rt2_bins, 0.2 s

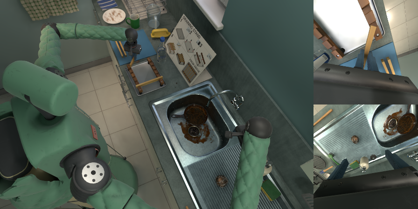R 683 -410 1220, 0 0 -100, 36 93 0, 110. L 602 498 965, 1 1 -100, -68 74 0, 11. Base. Camera 215 -485 2140, 25 42 -87, 86 -50 0

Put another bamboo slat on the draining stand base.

0 128 128 128 128 128 128 0 124 90 127 128 128 80 255 128 128 128
